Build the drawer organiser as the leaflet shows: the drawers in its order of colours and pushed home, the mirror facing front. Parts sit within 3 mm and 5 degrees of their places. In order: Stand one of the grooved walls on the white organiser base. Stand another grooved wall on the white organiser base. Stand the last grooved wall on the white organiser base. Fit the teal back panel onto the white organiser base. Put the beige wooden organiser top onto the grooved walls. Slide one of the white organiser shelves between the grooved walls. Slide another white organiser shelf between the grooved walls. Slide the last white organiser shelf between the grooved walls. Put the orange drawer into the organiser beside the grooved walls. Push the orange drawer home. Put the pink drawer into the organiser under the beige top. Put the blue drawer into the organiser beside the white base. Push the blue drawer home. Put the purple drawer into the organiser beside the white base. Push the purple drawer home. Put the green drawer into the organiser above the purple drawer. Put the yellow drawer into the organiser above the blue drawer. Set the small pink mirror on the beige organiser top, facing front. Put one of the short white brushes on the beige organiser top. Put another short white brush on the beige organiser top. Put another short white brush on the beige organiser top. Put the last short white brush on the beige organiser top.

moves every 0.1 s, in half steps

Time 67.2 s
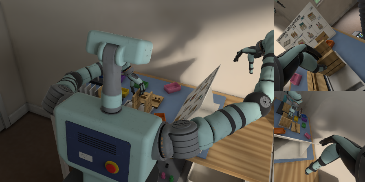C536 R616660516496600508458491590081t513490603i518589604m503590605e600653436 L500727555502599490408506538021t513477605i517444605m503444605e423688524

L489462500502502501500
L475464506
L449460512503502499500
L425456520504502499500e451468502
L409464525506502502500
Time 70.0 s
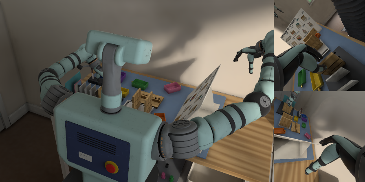C536 R616660516496600508458491590081t513490603i518589604m503590605e600653436 L453726570500600500409500542021t513477605i517444605m503444605e397683519

L499520497
L499512497
L499504497
hold
hold
Lt500495500i500503500m500503500
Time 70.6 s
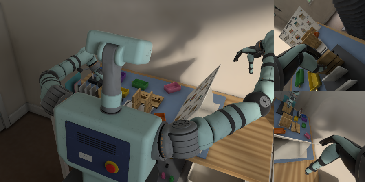C536 R616660516496600508458491590081t513490603i518589604m503590605e600653436 L453729570500600500409500542021t513477605i517444605m503444605e398685519

Lt500493500i500505500m500505500
Li500506500m500505500
Lt500493500i500506500m500505500
Lt500494500i500506500m500505500
Li500506500m500505500
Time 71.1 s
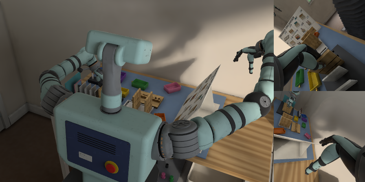C536 R616660516496600508458491590081t513490603i518589604m503590605e600653436 L453729570500600500409500542007t513470605i518450606m503450606e398685519

Lt500495498i500503499m500501499
Lt501489496i500505497m500502498
Lt501484493i500508496m500503497
Lt501484494m500504498
Li499510496m500505498
